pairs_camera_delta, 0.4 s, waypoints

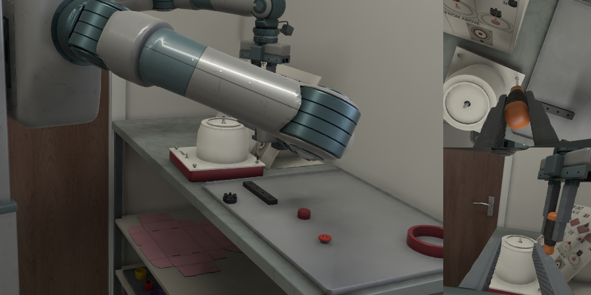R 76 -74 1519, -42 -23 88, 91 -7 42, 50. L 104 -114 1644, -5 96 28, 79 21 -58, 29. Base. Camera 554, 5 -96 -28

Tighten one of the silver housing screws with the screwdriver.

R: position x=+0 y=+0 z=+0 | L: position x=+2 y=+0 z=-1 rotation rx=+3.4 ry=-59.9 rz=-17.6 grip=-10 | base forward=+0 left=+0 turn_left=+0.0
